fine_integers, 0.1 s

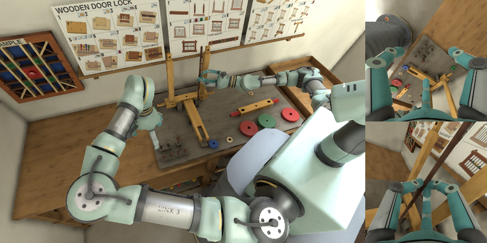R 608 -199 1105, 83 56 -5, 55 -83 -3, 5, tips 0 -15 146, 6 6 144, -6 6 144. L 473 227 1169, 0 0 -100, 71 70 0, 100, tips 0 58 147, 50 -29 147, -50 -29 147. Base. Camera 133 383 1780, 40 -39 -83, -68 -73 2
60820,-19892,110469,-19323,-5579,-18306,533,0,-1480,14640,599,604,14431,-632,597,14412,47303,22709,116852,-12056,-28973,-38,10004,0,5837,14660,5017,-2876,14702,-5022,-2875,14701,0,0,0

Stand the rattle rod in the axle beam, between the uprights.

66592,-18613,110023,-19729,-4734,-19399,0,0,-331,14063,-199,-102,13908,205,-123,13828,47320,22719,116860,-12055,-28973,-17,10046,0,5889,14662,5048,-2885,14701,-5054,-2885,14700,5,-5,2
